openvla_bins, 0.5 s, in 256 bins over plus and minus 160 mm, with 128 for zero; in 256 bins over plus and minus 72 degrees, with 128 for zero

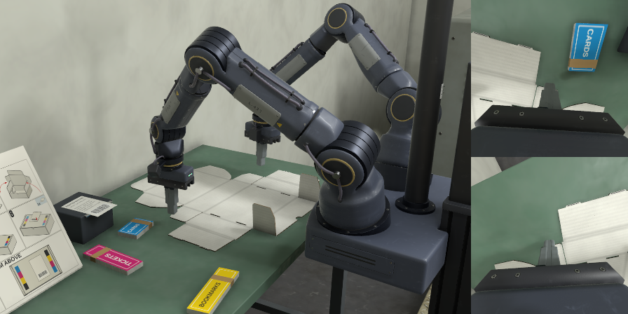R 80 14 1884, -4 95 32, 72 25 -65, 0. L -164 134 1549, 0 92 38, -91 -16 39, 0. Base. Camera 1483, 1 -94 -34

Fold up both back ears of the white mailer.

128 148 134 128 128 128 0 130 147 135 128 127 128 0 128 128 128
